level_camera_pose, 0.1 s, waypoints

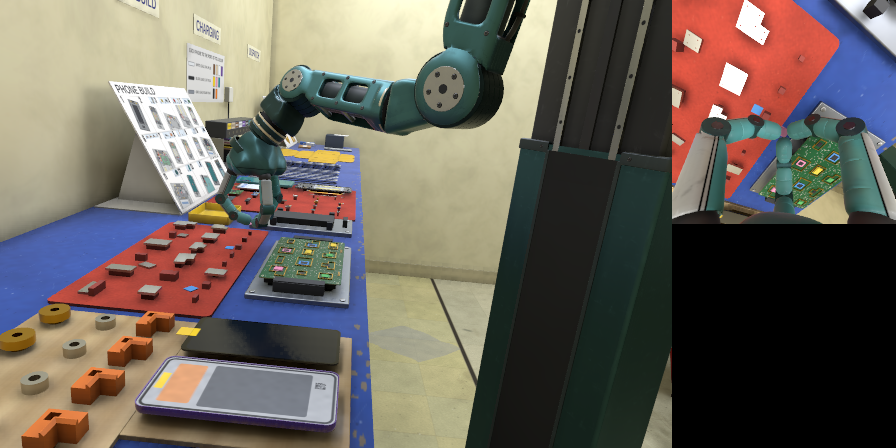R -124 217 773, 0 100 0, 100 0 -2, 10, tips 0 -13 136, 11 7 136, -11 7 136. Base. Camera 262, 2 25 97, 100 -9 0
R469554443500600500600500498010t500500500i500500500m500500500 B500500500

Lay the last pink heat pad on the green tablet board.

R483556431500600500600500499006t500501499i498499499m502499499
